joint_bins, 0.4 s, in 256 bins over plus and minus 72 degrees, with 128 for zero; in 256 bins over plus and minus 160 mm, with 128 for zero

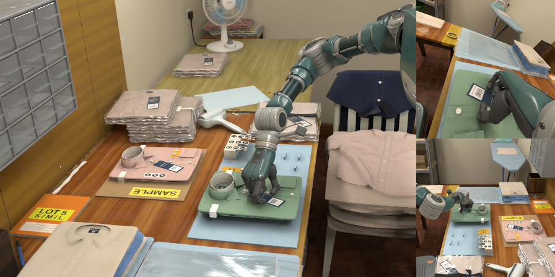R joints 56 47 -88 106 72 -35 3, 440 -14 41, -16 16 -97, 55 83 4, 22, tips 16 20 106, 17 70 108, 6 44 67, -10 41 60, -22 40 54. Torso joints 732. Base. Camera 464 1166 796, 9 -90 -43, -100 -7 -7

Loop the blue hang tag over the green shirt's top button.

128 128 128 128 128 128 128 70 128 128 128 128 129 128 128 128 130 128 128 129 128 128 129 128 128 128 128
